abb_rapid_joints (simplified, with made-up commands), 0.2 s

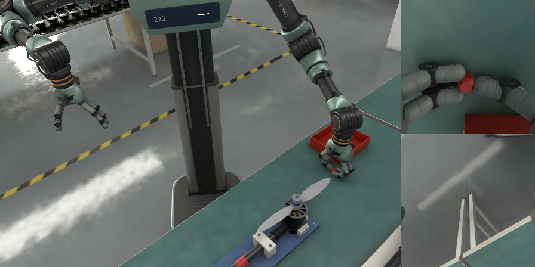R joints -19 80 136 69 -83 -45, 321 -352 294, 0 0 -100, 0 100 0, 126, tips 0 -75 146, 12 74 147, -12 74 147. L joints -5 32 73 34 -70 25, 357 470 0, 0 0 -100, -83 -56 0, 7, tips 0 14 129, 12 -11 130, -12 -11 130. Torso joints 889. Base. Camera 1121 46 868, -77 -3 -64, 4 99 -10
T_ROB_R: MoveAbsJ [-19.4,80.0,135.6,69.3,-83.4,-44.9], v10, fine, tool0;
T_ROB_R: g_MoveTo 126.1;
T_ROB_R: Set_thumb [0.0,-74.9,145.6];
T_ROB_R: Set_index [11.5,73.6,146.7];
T_ROB_R: Set_middle [-11.5,73.6,146.7];
T_ROB_L: MoveAbsJ [-5.3,31.8,72.9,33.9,-70.5,24.7], v10, fine, tool0;
T_ROB_L: g_MoveTo 7.4;
T_ROB_L: Set_thumb [0.0,13.6,128.8];
T_ROB_L: Set_index [11.5,-10.8,130.3];
T_ROB_L: Set_middle [-11.5,-11.0,130.3];
Set_torso [889.1];
Set_base [0.0,0.0,0.0];

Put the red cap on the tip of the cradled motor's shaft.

T_ROB_L: MoveAbsJ [-5.4,31.8,73.1,33.9,-70.3,24.9], v10, fine, tool0;
T_ROB_L: g_MoveTo 3.8;
T_ROB_L: Set_thumb [0.0,11.4,128.5];
T_ROB_L: Set_index [11.5,-8.8,130.2];
T_ROB_L: Set_middle [-11.5,-9.8,129.8];
Set_base [0.0,-0.1,0.0];
